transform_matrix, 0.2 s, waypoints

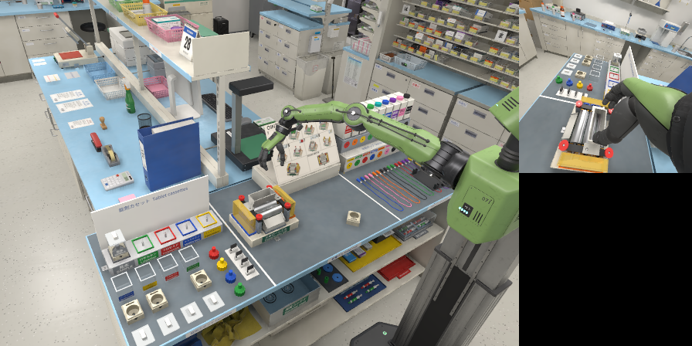R 370 -695 309, 0 30 -95, 98 -18 -6, 60, tips 15 10 125, 24 84 125, 6 84 125, -10 40 66. Base. Camera 1155 361 1209, -45 -67 -58, -85 53 5
matrix: 0.185 0.983 0.000 0.370 0.938 -0.176 0.299 -0.695 0.294 -0.055 -0.954 0.309; gripper: 0.060; thumb: 0.015 0.010 0.125; index: 0.024 0.084 0.125; middle: 0.006 0.084 0.125; ring: -0.010 0.040 0.066
base: 0.000 0.000 0.000

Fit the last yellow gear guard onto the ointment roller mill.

done
